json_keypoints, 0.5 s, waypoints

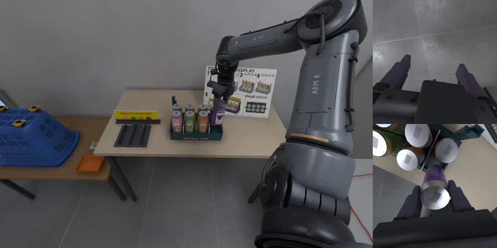R 243 -722 1029, 0 0 -100, -53 -85 0, 52. L 584 153 746, 0 0 -100, 0 -100 0, 94. Base. Head -70 45. Camera 187 -77 1523, 24 -67 -71, -94 -34 0
{"right": {"points": [242.7, -722.2, 1148.8, 262.3, -691.4, 1028.9, 223.7, -752.6, 1028.7]}, "left": {"points": [584.3, 153.1, 865.9, 584.3, 96.2, 745.8, 584.3, 210.2, 745.9]}, "base": [0.0, 0.0, 0.000], "head": [-1.227, 0.784]}

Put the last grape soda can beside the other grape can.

{"right": {"points": [250.6, -722.6, 1139.4, 268.7, -696.8, 1019.5, 232.6, -747.8, 1019.4]}, "left": {"points": [584.3, 152.9, 865.9, 584.3, 95.9, 745.9, 584.3, 209.9, 745.9]}, "base": [0.2, 0.0, 0.000]}
